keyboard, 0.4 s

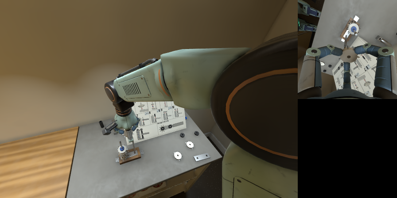R -94 461 308, 0 100 0, -35 1 94, 35, tips 0 -22 131, 25 13 132, -24 12 132. Base. Camera 1534, 0 63 78, 100 0 0

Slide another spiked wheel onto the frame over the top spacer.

> a37 r17 s16 q3 x15
